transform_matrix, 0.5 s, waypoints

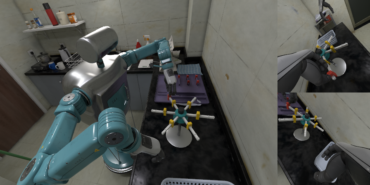R 489 -309 313, -24 -9 -97, 84 47 -26, 52, tips 15 14 124, 21 80 125, 4 80 125. L 461 113 264, -1 -1 -100, -66 75 0, 23, tips 15 -28 125, 24 -66 126, 7 -66 125. Base. Camera 620 -475 766, -42 66 -62, 89 44 -14
right matrix: -0.480 0.843 -0.244 0.489 0.876 0.473 -0.092 -0.309 0.038 -0.258 -0.965 0.313; gripper: 0.052; thumb: 0.015 0.014 0.124; index: 0.021 0.080 0.125; middle: 0.004 0.080 0.125
left matrix: -0.754 -0.656 -0.007 0.461 -0.656 0.754 -0.012 0.113 0.013 -0.005 -1.000 0.264; gripper: 0.023; thumb: 0.015 -0.028 0.125; index: 0.024 -0.066 0.126; middle: 0.007 -0.066 0.125
base: 0.000 0.000 0.000

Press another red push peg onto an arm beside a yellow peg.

right matrix: -0.480 0.842 -0.244 0.489 0.876 0.473 -0.092 -0.309 0.038 -0.258 -0.965 0.312
left matrix: -0.486 -0.874 0.000 0.467 -0.874 0.486 -0.015 0.208 0.013 -0.007 -1.000 0.299; thumb: 0.015 -0.027 0.125
